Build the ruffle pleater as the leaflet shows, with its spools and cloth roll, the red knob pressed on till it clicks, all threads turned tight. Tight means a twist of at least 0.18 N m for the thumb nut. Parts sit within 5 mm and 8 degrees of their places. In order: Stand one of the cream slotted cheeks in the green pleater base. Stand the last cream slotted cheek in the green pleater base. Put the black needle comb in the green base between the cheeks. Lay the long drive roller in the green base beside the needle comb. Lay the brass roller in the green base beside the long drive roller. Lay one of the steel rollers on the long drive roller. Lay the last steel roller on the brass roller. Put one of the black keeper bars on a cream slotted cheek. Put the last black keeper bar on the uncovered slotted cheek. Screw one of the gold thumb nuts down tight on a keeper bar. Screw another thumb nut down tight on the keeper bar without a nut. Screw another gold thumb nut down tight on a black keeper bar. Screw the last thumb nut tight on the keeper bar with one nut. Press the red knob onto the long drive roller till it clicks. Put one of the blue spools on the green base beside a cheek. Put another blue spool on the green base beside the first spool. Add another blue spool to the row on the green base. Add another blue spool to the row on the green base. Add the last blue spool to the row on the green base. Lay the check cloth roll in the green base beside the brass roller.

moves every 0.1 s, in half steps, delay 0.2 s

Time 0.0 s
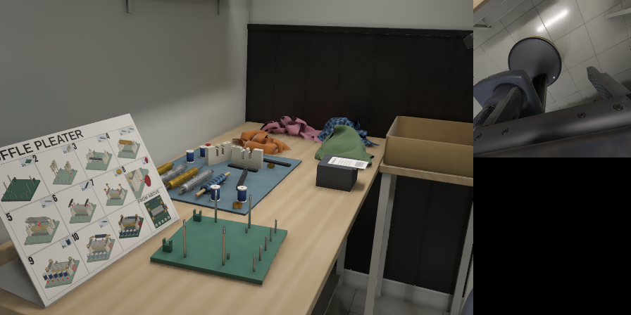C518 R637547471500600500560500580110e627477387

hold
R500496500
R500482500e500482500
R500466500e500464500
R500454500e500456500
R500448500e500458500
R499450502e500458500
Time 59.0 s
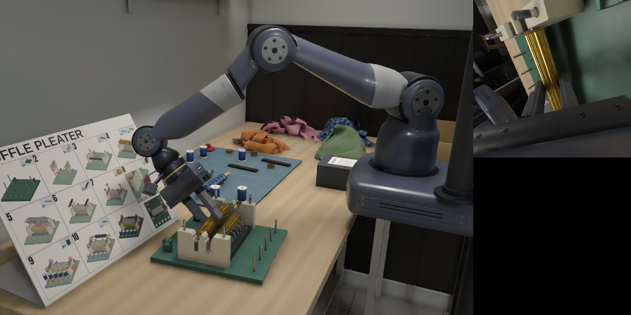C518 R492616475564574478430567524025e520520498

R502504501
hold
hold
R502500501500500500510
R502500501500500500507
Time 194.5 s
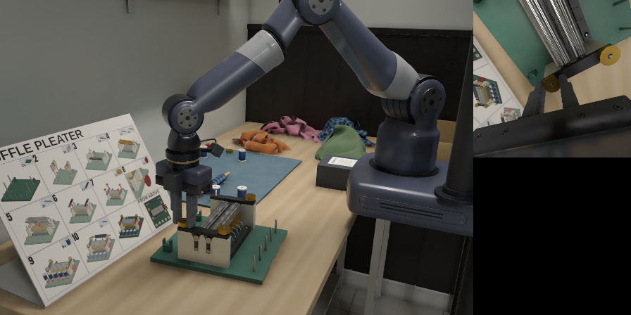C518 R476606457500600500584500445025e538493482

R502498501500504500500
R502498501500520500500
R502498501500536500500
R502498501500530500500
hold
hold
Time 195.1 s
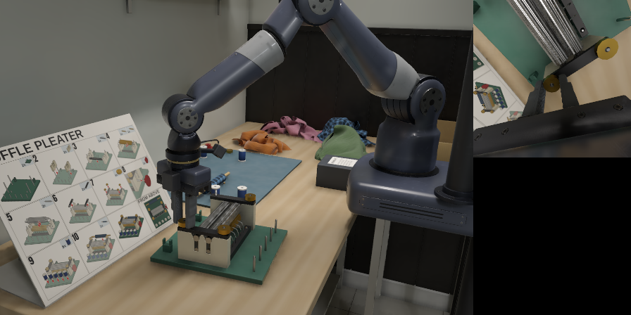C518 R476606457500600500574500433026e538493482

R504498501500502500512
hold
hold
hold
hold
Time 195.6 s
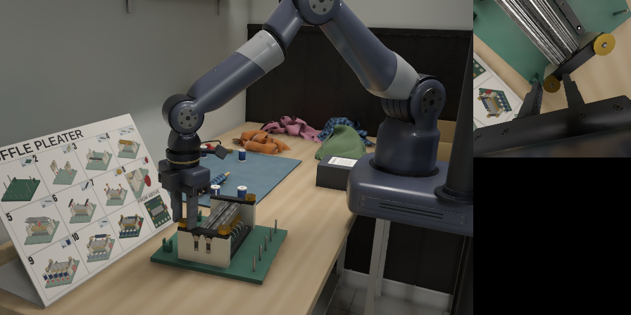C518 R477606457500600500572500431037e538493482

hold
R502482501
R502464507
R505452527499490502500
R508456552497478501506
R510470576497456501500
R510490592497438501500
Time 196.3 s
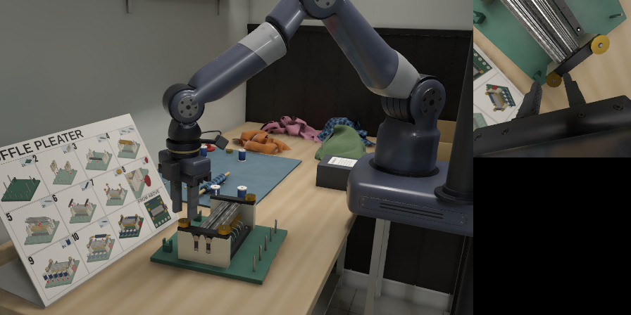C518 R477598461499600499576500435037e541486486

R512504605497430503500
R514510615497428503500
R517510620497428501500
R517510620496428499500
R516512617496428499500
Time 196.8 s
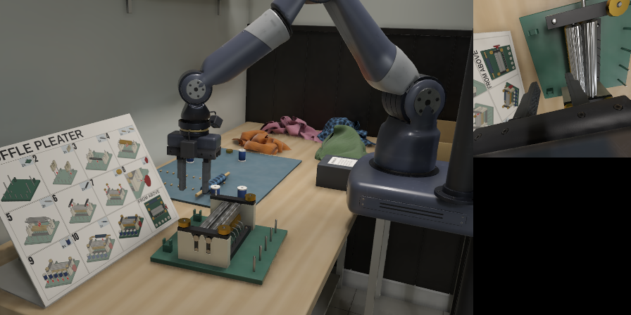C518 R480598488499600495599500489043e543481502

R516512617496428499500
R516510617498428499500
R517510618498428499500
R517512618496428499500
R517512618497428497500
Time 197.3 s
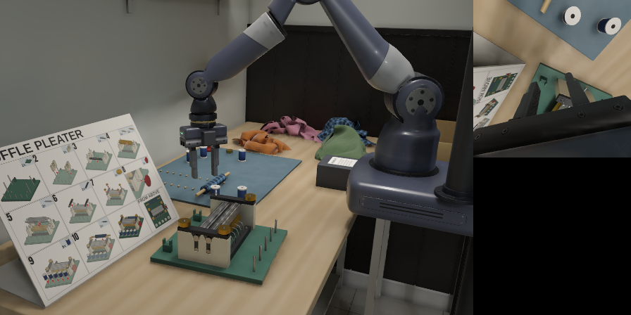C518 R483601521504600493584500554043e541483520

R515510619499428497500
R515512619500428496500
R517512620501428496500
R517510620501428496500
R514510621501428496500
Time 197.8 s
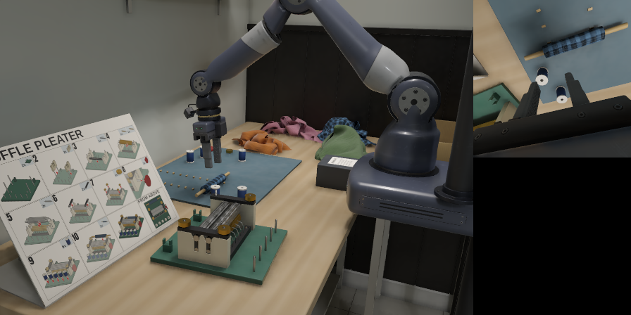C518 R487605554512599495531501595043e540490536

R514512621501428496500
R514510621501430496500
R514510621503430497500
R512510620503428497500
R512512620505426498500
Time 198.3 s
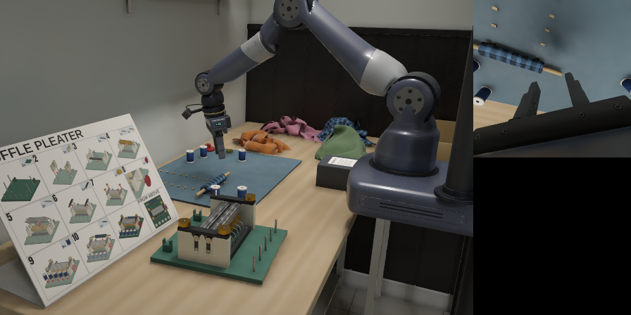C518 R491608587515599505465501594043e541499551

R512512622505428498500
R510510621505428498500
R510510621505428498500
R509510619506428500500
R508512614506428500500
